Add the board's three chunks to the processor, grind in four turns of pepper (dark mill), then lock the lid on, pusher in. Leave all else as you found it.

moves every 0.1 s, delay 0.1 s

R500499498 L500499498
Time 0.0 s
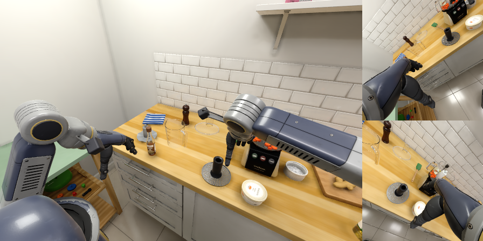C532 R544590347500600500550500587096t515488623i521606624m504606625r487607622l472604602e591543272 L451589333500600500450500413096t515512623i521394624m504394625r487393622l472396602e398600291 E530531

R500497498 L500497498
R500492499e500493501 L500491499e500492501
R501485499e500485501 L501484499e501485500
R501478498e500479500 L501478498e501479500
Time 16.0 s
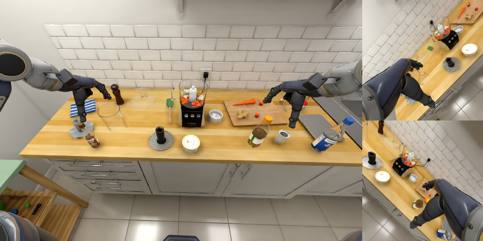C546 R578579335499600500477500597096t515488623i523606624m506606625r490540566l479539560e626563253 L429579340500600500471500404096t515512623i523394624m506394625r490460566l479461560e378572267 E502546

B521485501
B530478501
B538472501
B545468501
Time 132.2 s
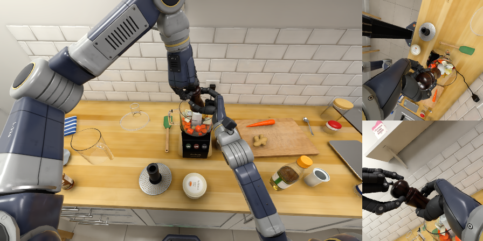C546 R509581354421507561556466576036t513521624i523571625m506572626r490543556l478542551e563634247 L503563350550567555526428564054t515488625i524420626m506419626r490458557l478459552e427544313 E502546

Li499496499m500496499r500501507l501501506
Lt500501500i500501500m500501500r500501505
L500500498499496499500r500501504l501501504
L501499498496485497500t500499500r500500502
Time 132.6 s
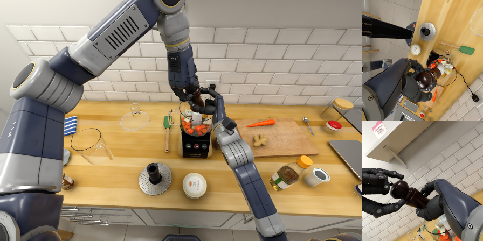C546 R509581354421507561556466576036t513521624i523571625m506572626r490543556l478542551e563634247 L503564350549567555525428565064t515493625i524414625m506413625r490460564l479461558e427544313 E502546

Rt504522495m500490497 L502499498493473494500m500501500l500500501
L504499497489459490500e502501501
L505498497486450488500e501498500
L504497499485447487500e498498499
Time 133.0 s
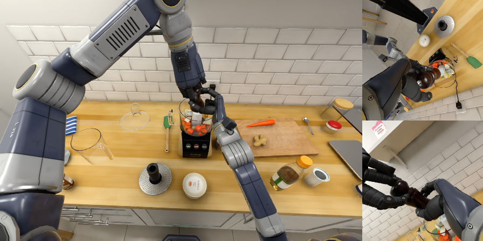C546 R509581354421507562556466576036t514521624i523571625m506572626r490543556l478542551e563634247 L504564350527571565483437576063t515492625i524414626m506414626r490460566l479461560e427545313 E502546

L504498500486447487500e500499500
L503498501486446487500e500499500
L503498501485446487500
L502497502485446487500e497496498
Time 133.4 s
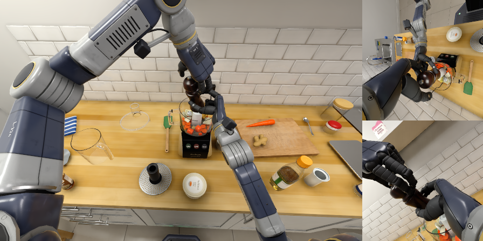C546 R509581354421507562556466576036t514521624i523571625m506572626r490543556l478542551e563634247 L504563350491583555420461546063t515492625i524414626m506414626r490460566l479461560e427544313 E502546

L501497503485447487500
L500498503486447487500e495493497
L499499503486446487500
Rt505522495 L498498503485446487500
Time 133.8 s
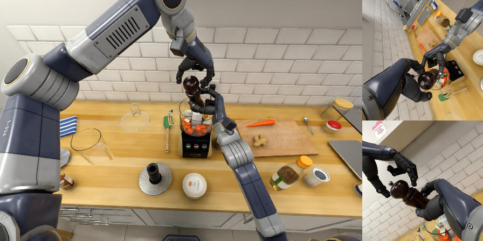C546 R509581354421507562556466576036t514521624i523571625m506572626r490543556l478542551e563634246 L504563351477595520404482477063t515492625i524414626m506414626r490460566l479461560e426542312 E502546

L497499502485446487500e497493497
L497499502486446487500
L496499501486446487500e497492496
L495500500485446487500e498493497
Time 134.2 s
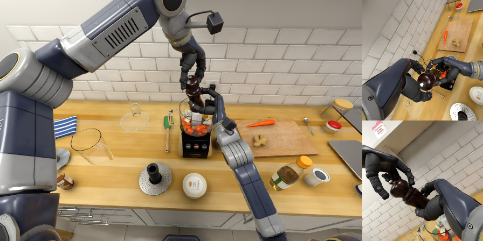C546 R509582354421507562556466576036t515521624i523571625m506571625r490543556l478542551e563634246 L504563351495599484447484416063t515492625i524414626m506414626r490460566l479461560e424539310 E502546

L495500500485446487500e499495498
L496501499485447487500e501496499
L496501497485447487500e500497499
L496501496485446487500e500498499
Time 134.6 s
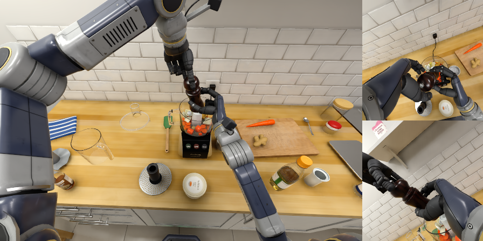C546 R518583356421507561556466576036t515521624i523571625m506571625r490543556l478542551e571635248 L512565353533591474518466408063t515492625i524414626m506414626r490460566l479461560e432537311 E502546

L496501496485446488500e502499500
L497501495485446488500e503501501
L498500495486451488500e502501501
L499500496489461490500e501501501
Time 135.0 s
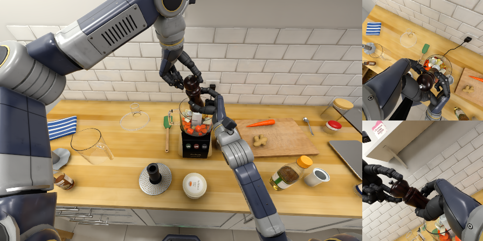C546 R518582356421507561556466576036t515521624i523571625m506571625r490543556l478542551e572635248 L512565352563577495568442456063t515492625i524414626m506414626r490460566l479461560e432536311 E502546

L499500497493474494500t500495500i500506500m500507500e502501501
L500500497496488497500t500489500i500511500m500512500
Lt500489500i500511500m500512500
L500499499500500500500t500490500i500511500m500506500
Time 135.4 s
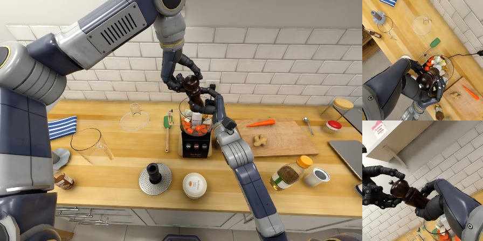C546 R518582356421507562556466576036t515521624i523571625m506572625r490543556l478542551e572635249 L511565352568572510573433485048t515486625i524422626m506422626r490460566l479461560e432537311 E502546

Lt500503500i500506500m500499500
Lt500496499i500503499m500504499
Lt501486497i499506498m500507497r500500498l500500498
Rt502522495 Lt502476495i499509498m500511497r500500497l501500497
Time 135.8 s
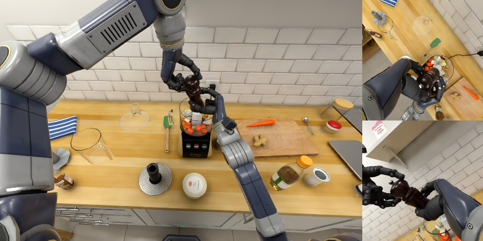C546 R509581354422507562556466576036t515521624i523571625m506572625r490543556l478542551e563634247 L503563350568572510573433485044t515486625i524427626m506425625r490460566l479461560e424535309 E502546

Li499510498r500500497
Lt501478495i498512497m500512497r500500497l501499497
Lr500500497
Lt501479496i498512498r500500497l500500498
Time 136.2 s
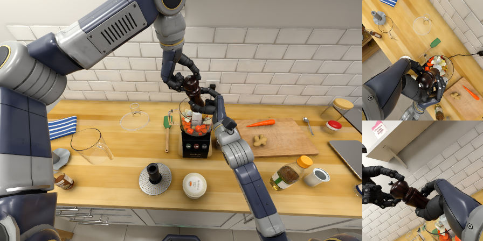C546 R509581354422507562556466576036t514521624i523571625m506572625r490543556l478542551e563634247 L503563350568573510573433485041t515483624i524427625m506425625r490460562l479460556e424535309 E502546

Lr500500497l500500498
hold
Lt502478496r500499497l500499498
hold
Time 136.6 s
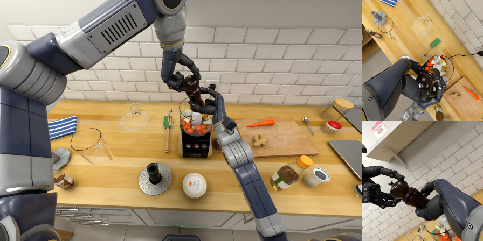C546 R509581354422507562556466576036t514521624i523571625m506572625r490543556l478542551e563634247 L503563350568573510573434485041t515483624i524427625m506426625r490460559l479460553e424535309 E502546

hold
Lr499499499l500499499
hold
hold
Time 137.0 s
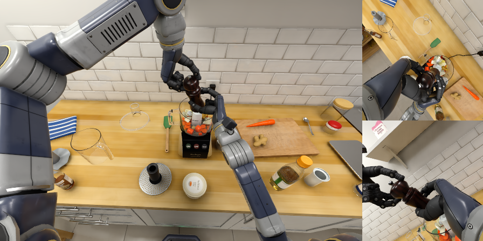C546 R509581354422507562556466576036t514521624i523571625m506572625r490543556l478542551e563634247 L503563350568573510573434485041t515483624i524427626m506426625r490458556l478459551e424535309 E502546

hold
hold
Rt504522494m500489496 L501500499503511502500
L501499501507524506500
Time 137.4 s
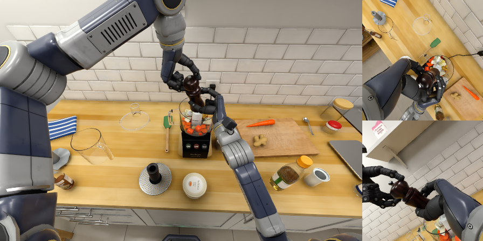C546 R509581354422507562556466576036t514521624i523571625m506572625r490543556l478542551e563634247 L503563350568573509573434483041t516483624i524427626m506426625r490458556l478458551e424535309 E502546

L502498502511538509500e501499500
L503498502514548511500
L504498501515553512500e500500500
L505498500515554512500t498478495r500499499e499501500
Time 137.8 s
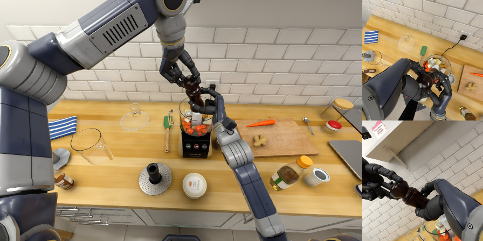C546 R509581354422507562556466575036t515520624i523571625m507571625r490543556l478542551e563634247 L503563351554583484555451432041t518483624i523427626m506426625r490458556l478458551e424535309 E502546

L505498499515554512500e500503501
L505499498515554513500t497481496i499510498m500509498e501505502
L505499497516554513500t498479496i499511498m500510498e500506502
L505499496515554512500t498478495m500511497e501507503
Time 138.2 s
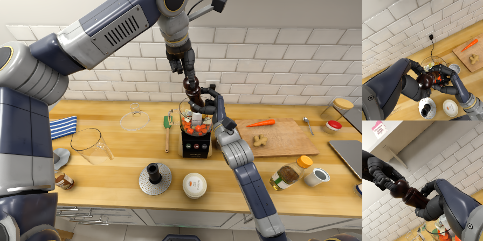C546 R518582356422507562556466575036t515520624i523571625m507571625r490543556l478542551e571635248 L513564352517595474492475404041t516483624i523428626m506426625r490457556l478458551e433537311 E502546

L503500495515554512500e500508503
L503500495515554512500e501509503
L502501494515554513500t498480496i499509498m500510497e501509503
Rt503522495i499490498m499491498 L501500494515554513500t498482497i499508498m500509498e502508503
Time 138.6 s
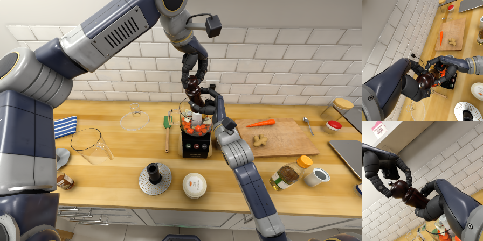C546 R509581354422507562556466575036t515520624i523571625m507571625r490543556l478542551e562634247 L504563350485599496425486435041t516483624i524428626m506426625r490457556l478458551e425538310 E502546

L500501494515554513500t498480496i499509498m500510497e502509503
L499502493515554512500t499478496i499510498m500511497e503510504
L498501494515555513500t499480496i499509498m500510497e502509503
L496501495515555513500t499478496i499510498m500511497e504506503
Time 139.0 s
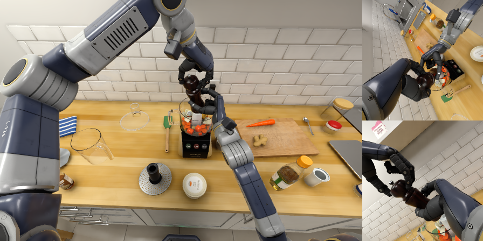C546 R509581354422507562556466575035t515520624i523571625m506570625r490543556l478542551e562634247 L504563349479591535403476505041t516483624i524428625m506426625r490457556l478458551e425542312 E502546

L496502496515554513500e503506502
L495502496515554513500e503505502
L495501497515554513500e503504502
L494501499515554513500e502502501
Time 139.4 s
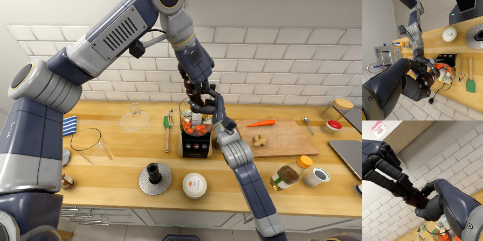C546 R509581354422507562556466575035t515520624i523571625m506570625r490543556l478542551e562634247 L503563349504578563440452564041t516483624i524428625m506426625r490457556l478458551e426544312 E502546

L494501500515554514500e502500500
L495501501515551513500e502499500
L497500501512542510500e501499500
L497500501509531508500
